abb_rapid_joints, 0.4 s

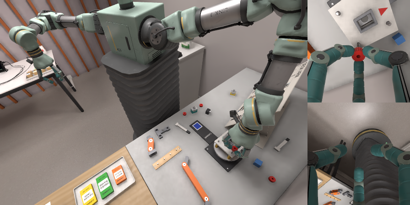R joints 105 67 -100 121 -119 110 18, 397 -335 314, 0 0 -100, -100 0 0, 44, tips 0 -30 146, 26 15 146, -26 15 146. L joints 21 116 -85 113 -88 29 150, 115 601 146, 0 -1 -100, -97 26 0, 16, tips 0 16 146, 15 -8 146, -14 -8 146. Torso joints 440. Base. Camera 469 580 725, -44 -53 -72, -66 74 -14
T_ROB_R: MoveAbsJ [105.3,67.0,-99.9,121.1,-118.5,110.1,18.3], vmax, fine, tool0;
T_ROB_R: g_MoveTo 44.1;
T_ROB_R: Set_thumb [0.0,-29.9,146.3];
T_ROB_R: Set_index [26.0,15.2,146.2];
T_ROB_R: Set_middle [-25.9,15.2,146.2];
T_ROB_L: MoveAbsJ [20.8,116.3,-85.3,113.1,-87.8,29.2,149.6], vmax, fine, tool0;
T_ROB_L: g_MoveTo 16.5;
T_ROB_L: Set_thumb [0.0,15.8,146.5];
T_ROB_L: Set_index [14.6,-8.2,146.1];
T_ROB_L: Set_middle [-14.1,-7.9,146.1];
Set_torso [440.3];
Set_base [0.0,0.0,0.0];

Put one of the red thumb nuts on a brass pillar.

T_ROB_R: g_MoveTo 44.2;
T_ROB_R: Set_thumb [0.0,-30.6,145.9];
T_ROB_R: Set_index [26.2,15.5,146.3];
T_ROB_R: Set_middle [-26.2,15.5,146.3];
T_ROB_L: MoveAbsJ [20.0,114.1,-85.9,112.0,-89.6,27.5,152.5], vmax, fine, tool0;
T_ROB_L: g_MoveTo 1.9;
T_ROB_L: Set_thumb [0.0,7.4,142.9];
T_ROB_L: Set_index [4.5,-1.8,140.5];
T_ROB_L: Set_middle [-4.1,-2.7,140.6];
